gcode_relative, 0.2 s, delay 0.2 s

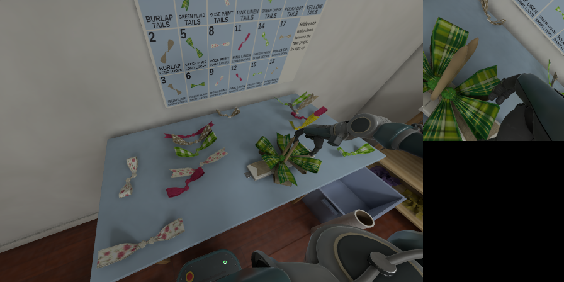R 384 -523 925, 0 -1 -100, 98 19 0, 63, tips 15 5 125, 24 83 126, 7 84 125, -10 42 58, -22 41 52. Base. Head -17 49. Camera 126 -29 1410, 63 -19 -75, -30 -96 0

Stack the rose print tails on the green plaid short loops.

G91 G1 X4.8 Y18.2 Z35.9 A-0.7 B-0.1 C0.0 S63.3
M100 (thumb) 0.1 1.1 0.0
